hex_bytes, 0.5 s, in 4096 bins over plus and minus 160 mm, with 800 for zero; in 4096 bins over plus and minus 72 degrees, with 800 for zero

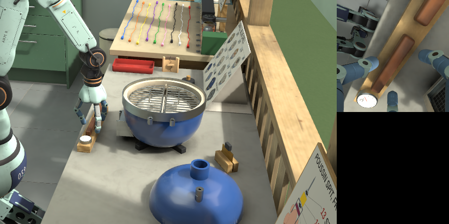R -219 846 1539, -1 100 1, 100 1 -8, 72, tips 0 -32 147, 43 25 149, -44 25 150. Base. Camera 901, 3 46 89, 100 -6 0

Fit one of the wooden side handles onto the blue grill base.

7FC80D8A6800800800AD080080080078F7BF7E88807B17E1800800800
